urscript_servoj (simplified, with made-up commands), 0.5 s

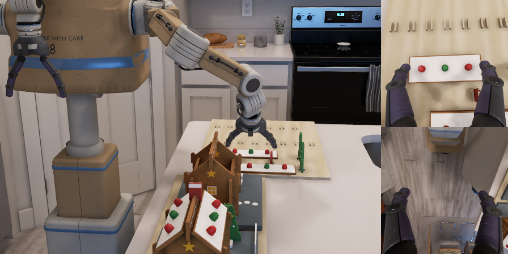R joints 126 -13 -106 79 -73 39 93, 347 7 290, 0 0 -100, 0 100 0, 126, tips 0 -74 146, 0 74 147. L joints 83 19 124 103 40 19 58, 33 565 48, -62 0 -79, 1 100 0, 126, tips 0 75 146, 0 -74 146. Torso joints 651. Base. Camera 1588 587 604, -94 -13 -30, -13 99 -2
right: servoj([2.2066, -0.2230, -1.8419, 1.3765, -1.2784, 0.6835, 1.6155])
right: rq_move(0)
right: set_thumb([0.000, -0.074, 0.146])
right: set_index([0.000, 0.074, 0.147])
left: servoj([1.4543, 0.3390, 2.1662, 1.7983, 0.7013, 0.3403, 1.0065])
left: rq_move(0)
left: set_thumb([0.000, 0.075, 0.146])
left: set_index([0.000, -0.074, 0.146])
set_torso([0.651])
set_base([0.000, 0.000, 0.0000])

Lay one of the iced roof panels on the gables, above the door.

left: servoj([1.4128, 0.3531, 2.2106, 1.7486, 0.6904, 0.3284, 1.0436])
left: set_thumb([0.000, 0.074, 0.147])
